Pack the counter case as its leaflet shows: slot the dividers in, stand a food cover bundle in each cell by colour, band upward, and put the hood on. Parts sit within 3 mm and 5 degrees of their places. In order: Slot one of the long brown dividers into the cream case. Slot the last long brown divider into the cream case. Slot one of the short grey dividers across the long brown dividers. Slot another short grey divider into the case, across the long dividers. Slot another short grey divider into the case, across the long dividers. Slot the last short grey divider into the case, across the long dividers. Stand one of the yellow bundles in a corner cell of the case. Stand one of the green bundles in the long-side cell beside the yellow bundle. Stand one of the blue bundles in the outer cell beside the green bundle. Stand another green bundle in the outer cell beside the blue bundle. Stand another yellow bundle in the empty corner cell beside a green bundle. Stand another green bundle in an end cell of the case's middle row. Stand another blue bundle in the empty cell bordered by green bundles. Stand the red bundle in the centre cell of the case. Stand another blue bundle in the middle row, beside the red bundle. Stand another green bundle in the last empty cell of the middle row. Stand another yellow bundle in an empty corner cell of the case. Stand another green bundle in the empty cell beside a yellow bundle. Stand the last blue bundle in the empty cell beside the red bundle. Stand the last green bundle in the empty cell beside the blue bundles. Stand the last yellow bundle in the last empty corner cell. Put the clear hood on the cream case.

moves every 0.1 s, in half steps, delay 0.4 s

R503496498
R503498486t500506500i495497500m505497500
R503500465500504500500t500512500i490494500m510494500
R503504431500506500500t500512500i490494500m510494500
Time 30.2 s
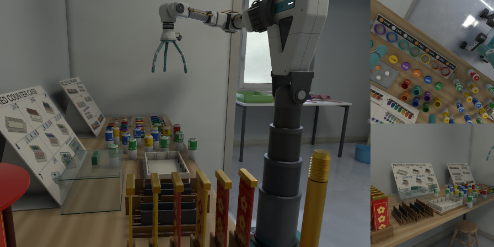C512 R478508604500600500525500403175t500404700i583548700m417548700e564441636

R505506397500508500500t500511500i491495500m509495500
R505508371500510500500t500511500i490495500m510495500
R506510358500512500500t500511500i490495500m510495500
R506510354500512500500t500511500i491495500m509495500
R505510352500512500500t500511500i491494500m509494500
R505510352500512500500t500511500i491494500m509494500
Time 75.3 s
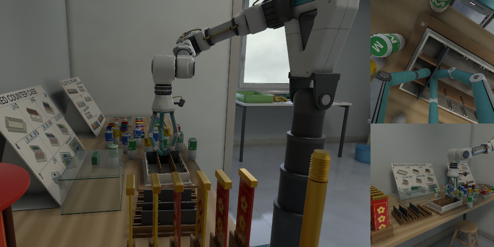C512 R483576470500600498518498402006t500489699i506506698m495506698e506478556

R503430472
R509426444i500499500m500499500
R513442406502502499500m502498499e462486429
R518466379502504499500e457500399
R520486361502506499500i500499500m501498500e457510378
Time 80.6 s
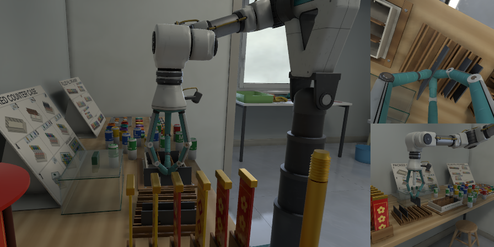C512 R492561399499600500510500400000t500493699i504504699m496504699e497478491

R488498636502494499500
R489498635502494499500
R488498633502494499500
R488500626
R490502614502496499500
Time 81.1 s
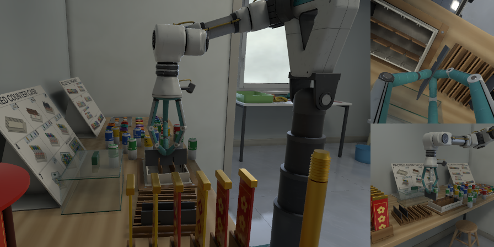C512 R489558425499600499514500401000t500493699i504504699m496504699e494476517

R493508590500496500500
R497516562e519490556
R498518534502498499500e512496530
hold
hold
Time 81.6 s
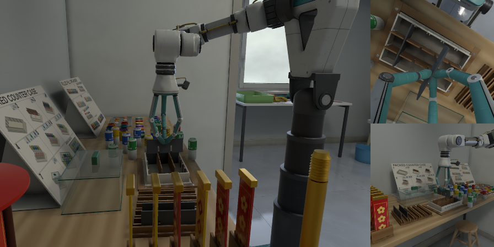C512 R486559452499600500517500402000t500493699i504504699m496504699e498474542

hold
R504500500501500502500
hold
hold
R502498499
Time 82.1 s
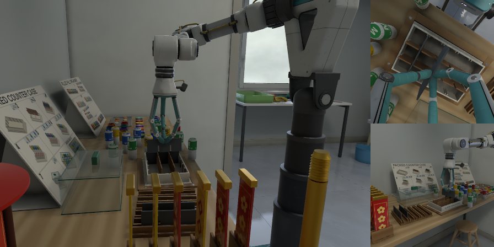C512 R485561460500600500519500402000t500493699i504504699m496504699e501473549

R502500499
R502508499499500503500
R501520497500502504500
R502528499502502506500
R501530497
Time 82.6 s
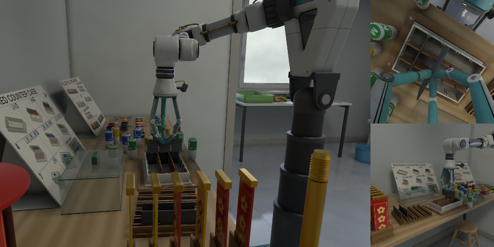C512 R485562460499600500519500402000t500493699i504504699m496504699e501474549

R502522499
hold
hold
hold
Ri482487491m520485489
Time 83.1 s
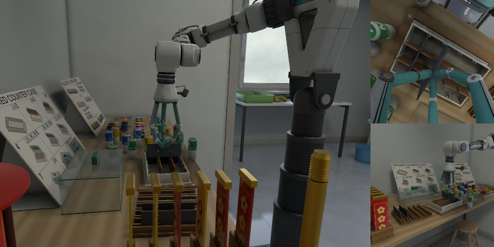C512 R485566460497600501518501402000t500493699i504504699m496504699e501476548

hold
R502498499499500498500
R502498499500500496500
hold
R502502499
R502504499
R502508499
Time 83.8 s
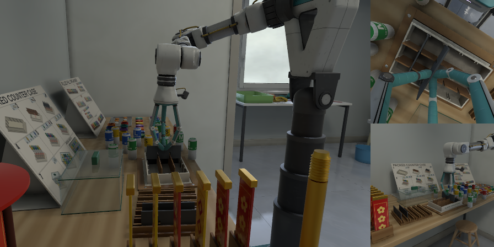C512 R485567460497600501518501402000t500493699i504504699m496504699e502477548

R502508499
hold
hold
R502498499500498500500
hold
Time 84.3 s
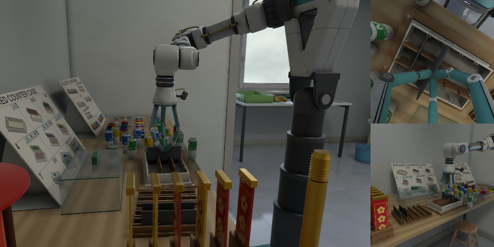C512 R485568460499600501518501402000t500493699i504504699m496504699e502477548

hold
hold
hold
R503498498
hold
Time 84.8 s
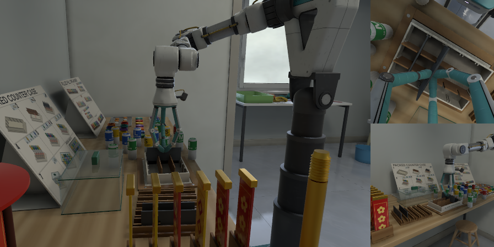C512 R485569460499600500519501402000t500493699i504504699m496504699e502477548

R505498497
hold
R505498497
R504498500
R503500501
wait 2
Ri481488490m521487490
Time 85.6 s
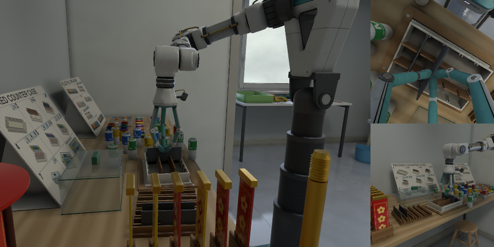C512 R485569460499600500519501402000t500493699i504504699m496504699e502477548

hold
hold
hold
R503498501
hold
R501498502
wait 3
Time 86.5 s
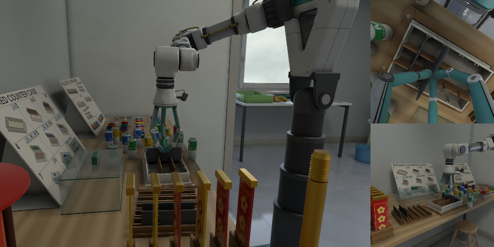C512 R485569460499600500519501402000t500494699i504504699m496504699e502478548

R502498496
hold
R502498496502498499500
R502496496
R502496496
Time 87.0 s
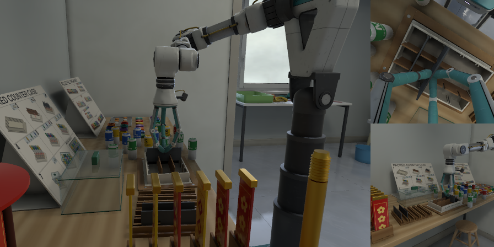C512 R485569460499600500519501402000t500494699i504504699m496504699e502478548

R502498496
hold
R502500499498502501500
hold
hold
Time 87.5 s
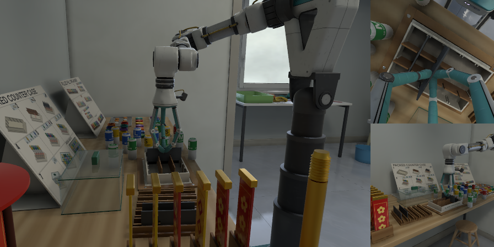C512 R485569460500600501520501402000t500494699i504504699m496504699e502478547

hold
R502508499502500499500
R499520498501500497500
R499528498
R499530498
R502522499
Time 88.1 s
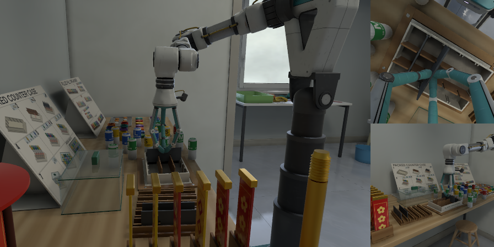C512 R485570460499600500519500402000t500494699i504504699m496504699e502478548

hold
hold
hold
hold
Rt500509497i490494496m511493496
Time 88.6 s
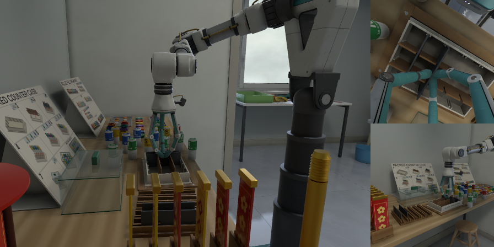C512 R484574460501600501519500402000t500494699i504504699m496504699e502480547

R502498499t500499500i500500501m500500501
Ri501500500m499500500
Rt500499499i501500499m499501499
Rt500499499i501501499m498501499
Rt500498500i502501500m497501500
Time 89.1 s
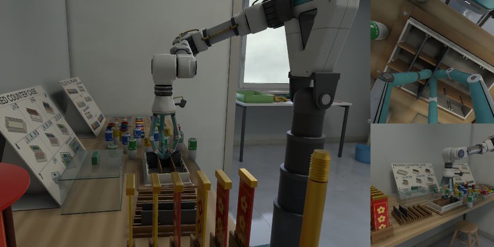C512 R485575460501600500519500402000t500493699i504504699m496504700e502480547

Rt500496500i504502500m494502500
Ri504501500m492502500
R502494499t500498500m491502501
R502484499m491502502
R502468499i503500501m491502503
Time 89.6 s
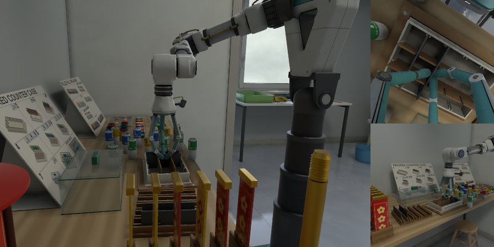C512 R485575460501600500519500402005t500490699i507506699m495505699e502480547

R501448494m492501502
R503426479m492501502e484462494
R508416457m501500500e478462476
R510430420500502500500m504499499e470474438
R514456389500504500500m505499499
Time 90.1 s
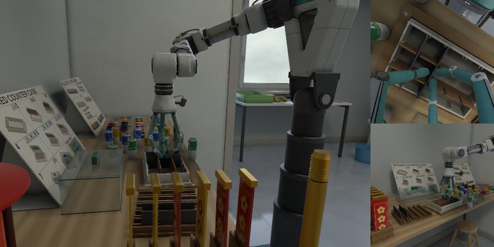C512 R485574460501600501519500402011t500487699i510506699m491507699e502480547

R517482368
R521494358500506500500
R520496357
R520498357501506502500
R520498357e496506365
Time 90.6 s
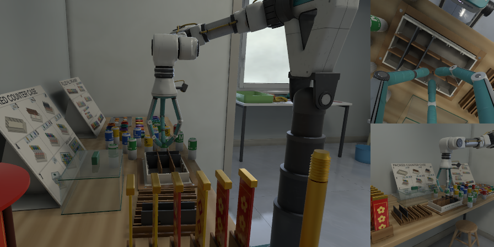C512 R485561450500600500518500402014t500487699i511506700m487507700e498474540

R520498357499504503500
R520498357498504501500
R520496357498506501500
R518498358
R518500361498504501500
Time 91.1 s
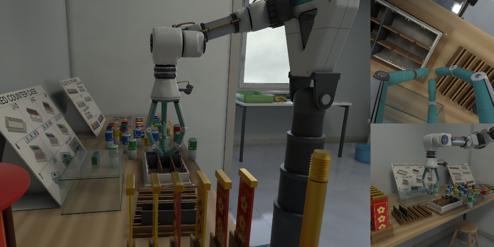C512 R489560422501600501514501401013t500487699i511506700m489507699e495477512

R517510375497504502500
R516522395e541504398
R511532429
R506534458
R503526482
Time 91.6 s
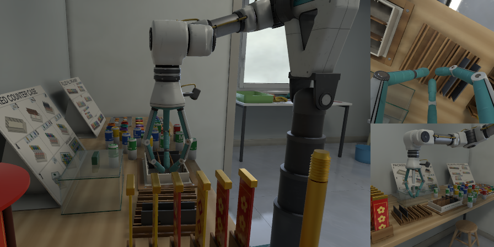C512 R492560394501600501511501401013t500487699i511506700m489507699e499478484

hold
R503504498
hold
hold
hold
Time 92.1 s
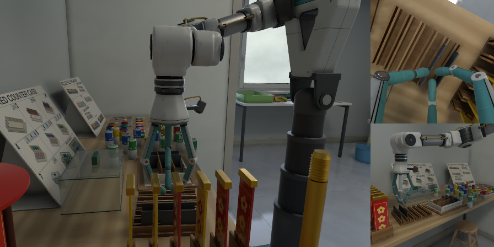C512 R494566380500600500510500401013t500487699i511506700m489507699e505480470

R503510501t500498500i502501500m498501500
R503522501
R503534501
R502538499
R502536499
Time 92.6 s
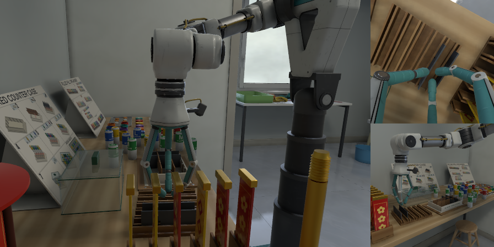C512 R494566379500600500510500401013t500487699i511506700m489507699e506480470

R502530499
R502518499
R503508501
hold
hold
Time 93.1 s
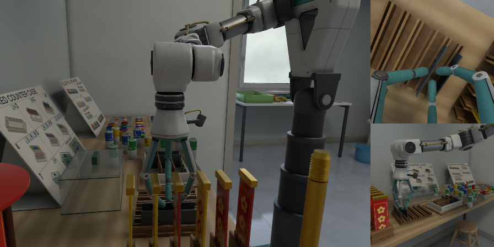C512 R494573379500600500510500401017t500485699i513507700m487508699e507483469

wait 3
Rt500505500i495497500m504498500
hold
Rt500505500i495497500m504498500
Rt500505500i495497500m504497500
Rt500505500i495497500m504498500
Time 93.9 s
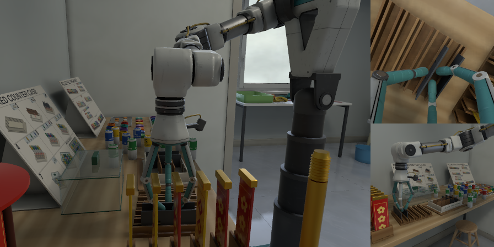C512 R494575379500600500510500401017t500485699i513507700m487508699e508485469

Rt500499500i499500499m504497500
Rt500499500m505497500
hold
Rt500509497i491494497m507496496
Rt500516494i483490493m513492492
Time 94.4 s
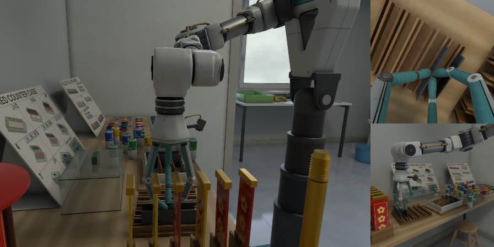C512 R494575380500600500510500401004t500491700i506504701m493505700e508485469

Rt500519492i478487490m519488489
Rt500517493
R502486499t500516494
R502466499
R501434502
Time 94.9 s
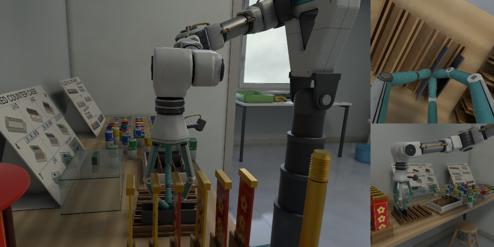C512 R494575380500600500510500401000t500492699i504504699m496503699e508485469

R501404509e472452516
R498402534
R494430575502498499500
R491464615502496499500
R489486638
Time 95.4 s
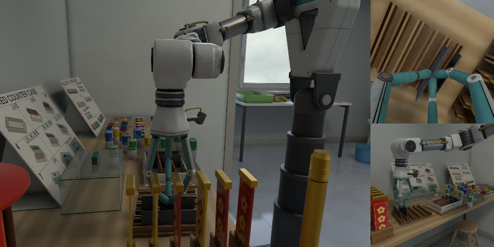C512 R494569380500600499510499401000t500493699i504504699m496503699e507483470

R488494645500494500500
R490498647502494499500e473498643
R490498647502494499500e481494641
R487498646502494499500e488488641
R488498645502494499500e498488641
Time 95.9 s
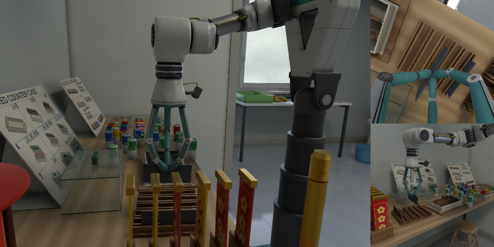C512 R492559397499600499512500401000t500493699i504504699m496503699e498477486

R488498645502494499500e505484642
R489500638
R491502627502496499500
R494508601502496499500
R496516571
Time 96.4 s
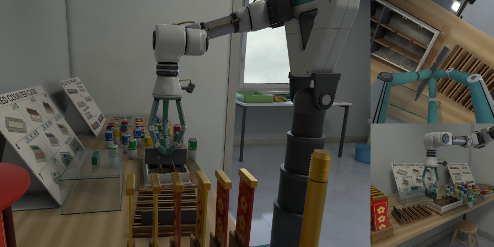C512 R489558426499600499516499401000t500493699i504504699m496503699e494477515

R498518542
hold
hold
hold
hold
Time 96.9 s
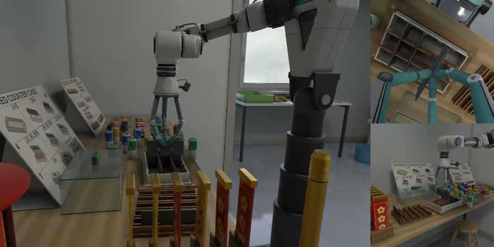C512 R487560449500600499519499402000t500493699i504504699m496503699e497475538

R502510499502498499500
R502522499501494497500
R502532499
R502532499
R502522499
hold
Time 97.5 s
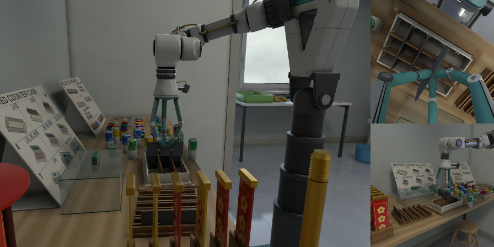C512 R487562450500600500519500402000t500493699i504504699m496503699e498475540

hold
hold
hold
R502500499499500498500
R502504499
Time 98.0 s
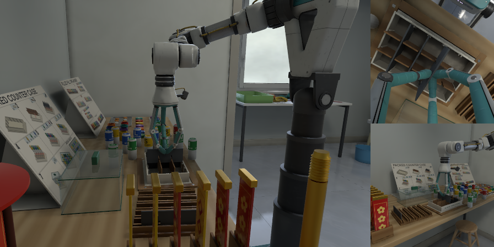C512 R487567450501600500521500402000t500493699i504504699m496503699e499478539

R502506499
R503508498
R503508498
R503508498
R502506499
hold
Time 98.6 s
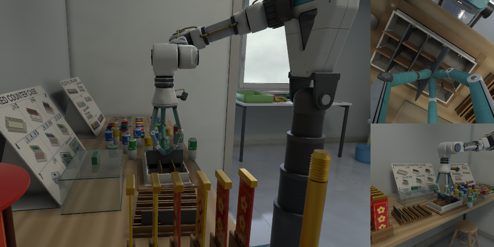C512 R487568450502600500521499402000t500493699i504504699m496503699e499478539

hold
hold
hold
R501498497
hold
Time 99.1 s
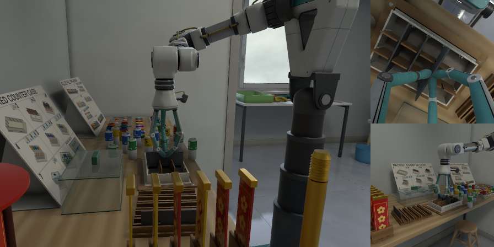C512 R487570450502600500521499402000t500493699i504504699m496503699e499479539

R500498496500502500500
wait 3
R502496499501498502500
hold
R501498502
R501498502500498500500
hold
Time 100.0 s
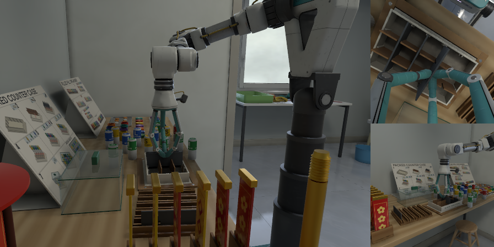C512 R486570450502600500520499402000t500493699i504504699m496503699e499479539

hold
R503500498500502500500
hold
hold
hold
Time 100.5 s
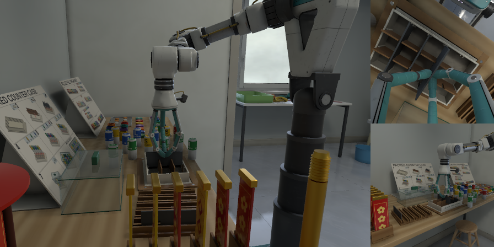C512 R486570450502600500522499402000t500493699i504504699m496503699e499479539

hold
R503510498
R504520500
R504530500
R504530500
R504522500
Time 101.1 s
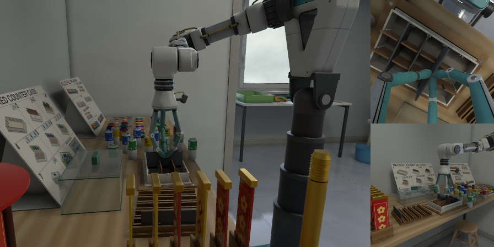C512 R487570450502600500521499402000t500493699i504504699m496503699e499480539

R503512498499500503500
hold
R502500499
R503498501500500500500
hold
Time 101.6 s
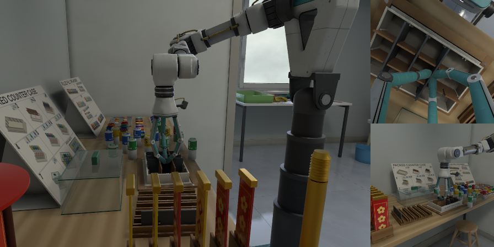C512 R487575450502600500521499402000t500493699i504504699m496503699e500482538

Rt500516494
R502498499
Rt500508497i490493496m510494496
R502500499t500499500i500500501m500500501
Ri501500500m499500500
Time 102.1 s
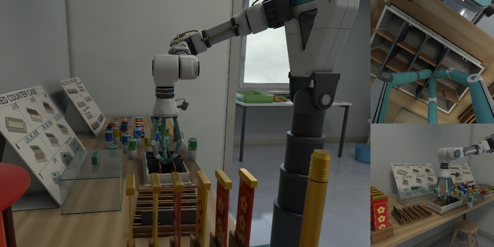C512 R487576450502600500521499402000t500493699i504504699m496503699e500483538

Rt500499500i501501500m499501500
Rt500499499i502501499m498501499
Rt500498500i503501500m497502500
Rt500497500i503502500m496502500
Rt500499500i504502500m495502500
R502496499t500501500i504502501m495502501
R502492499i505502501m494502501
R502476499i506502502m494502502
R502456499m494501502
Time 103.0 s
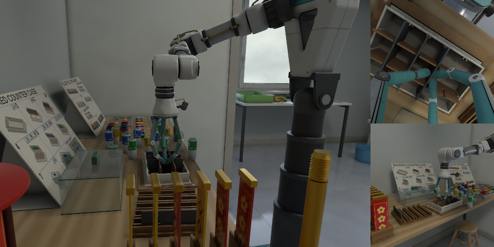C512 R487576450502600499521499402004t500488699i505505698m495505698e500483538

R504436483e487466494
R506424458500502500500m499500500
R510432423t500499500i500499500m501500500
R513456387501506502500t500498501
R515478364
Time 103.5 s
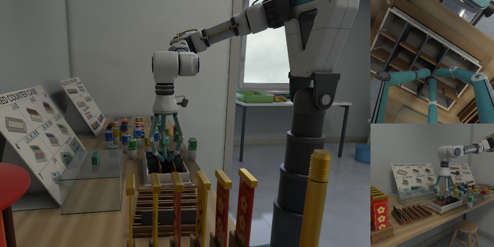C512 R487572450502600499521499402011t500490699i510507699m489507699e500481539

R518492351501506502500
R518496346501506502500e494508354
R519498345500508500500i501500500e503506353
R518498346498508501500e512502352
R518496346498508501500
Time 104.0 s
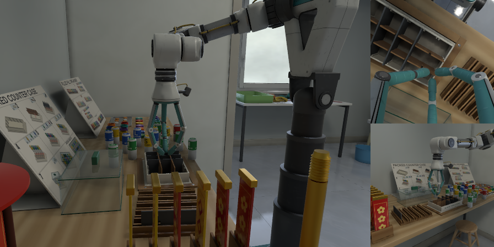C512 R488562432501600500519500402012t500488700i510506699m489506700e496478526

R518496346499506503500
R519498345499506503500
R519500352499506503500
R518504365
R514512392498504504500
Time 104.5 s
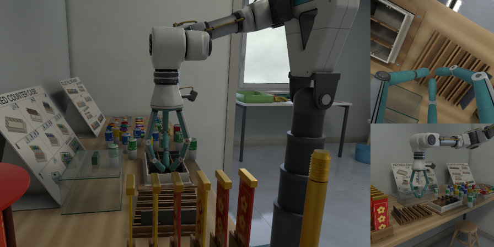C512 R491562402501600500514500401012t500488700i511506699m489506700e496479496

R509522425
R506524458
R503516482498502501500
hold
hold
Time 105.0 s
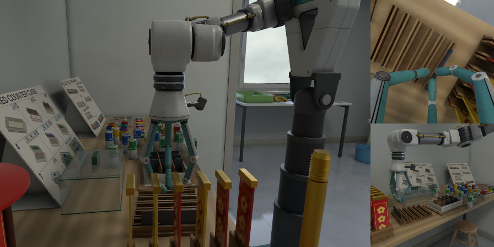C512 R494564375501600501510501401013t500488700i511506699m489506700e507479467

hold
hold
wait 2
R502500503
hold
hold
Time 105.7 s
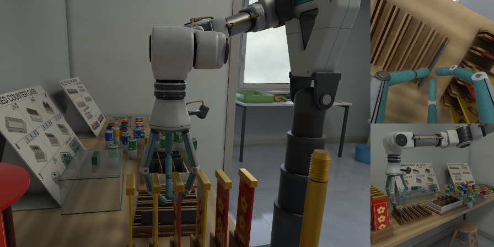C512 R495566371500600500509500400013t500488700i511506699m489506700e511480461

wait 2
R503510501t500497500i502501500m497501500
R503522501
R503534501m498501500
R502536499e511512491
R502534499
